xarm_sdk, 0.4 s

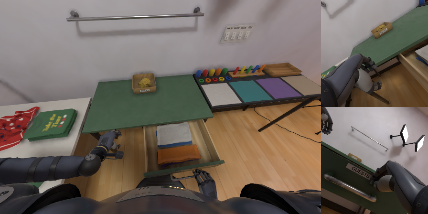R 201 -196 751, 80 30 -53, 53 8 85, 0, tips 15 44 124, 21 54 125, 4 50 125, -12 51 122, -28 53 109. L 352 238 859, 26 -11 -96, -96 -15 -24, 42, tips 15 -18 124, 21 -75 125, 4 -75 125, -13 -76 122, -28 -78 109. Base. Head 0 52. Camera 125 0 1457, 62 0 -79, 0 -100 0
right.set_servo_cartesian([201.0, -195.9, 751.2, 121.8, -5.3, 107.1])
right.set_gripper_position(0)
right.move_thumb(14.8, 43.7, 124.0)
right.move_index(21.2, 53.8, 125.3)
right.move_middle(4.0, 50.4, 125.0)
right.move_ring(-12.4, 51.1, 121.8)
right.move_little(-27.7, 53.0, 109.2)
left.set_servo_cartesian([352.0, 237.7, 858.6, -165.8, -8.3, -83.5])
left.set_gripper_position(373)
left.move_thumb(15.1, -18.1, 124.2)
left.move_index(21.0, -75.4, 125.3)
left.move_middle(3.9, -75.2, 125.1)
left.move_ring(-12.7, -75.6, 121.7)
left.move_little(-27.9, -77.9, 109.2)
base.move(0.0, 0.0, 0.0)
head.move(0.0, 52.0)

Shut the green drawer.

right.set_servo_cartesian([221.9, -192.2, 750.2, 121.5, -5.2, 106.8])
right.move_thumb(14.9, 47.2, 122.8)
right.move_index(21.0, 51.2, 124.4)
right.move_middle(4.1, 49.1, 124.3)
right.move_ring(-12.4, 51.8, 121.8)
right.move_little(-27.6, 53.7, 109.2)
left.set_servo_cartesian([351.9, 237.6, 858.4, -165.8, -8.3, -83.5])
left.set_gripper_position(372)
left.move_thumb(15.0, -18.2, 124.2)
left.move_index(21.1, -76.1, 125.0)
left.move_middle(4.0, -75.7, 125.2)
left.move_ring(-12.4, -75.7, 121.5)
left.move_little(-27.7, -77.6, 109.5)
head.move(0.1, 51.9)
